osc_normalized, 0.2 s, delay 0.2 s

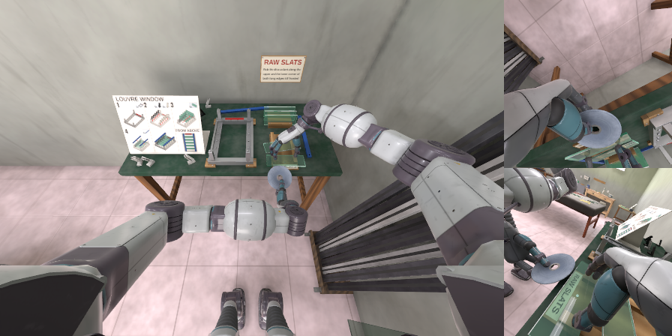R 685 -172 49, -20 0 -98, -11 99 2, 89, tips 24 1 153, 34 111 155, 10 111 153. L 536 -142 3, 100 1 1, -1 8 100, 0, tips 17 -49 152, 34 -65 154, 6 -67 155. Base. Head 0 54. Camera 112 2 727, 58 0 -81, 0 -100 0

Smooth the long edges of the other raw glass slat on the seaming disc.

[0.000, 0.000, 0.000, 0.000, 0.000, 0.000, -0.44, 0.000, 0.000, 0.000, 0.000, 0.000, 0.000, 0.000, 0.000, 0.000, 0.056, -0.007, -0.080, -0.003, 0.085, -0.011, 1.00, 0.007, 0.006, 0.006, 0.000, 0.000, 0.000, 0.001, 0.005, -0.006, 0.000, 0.000, 0.000, 0.000, 0.000]
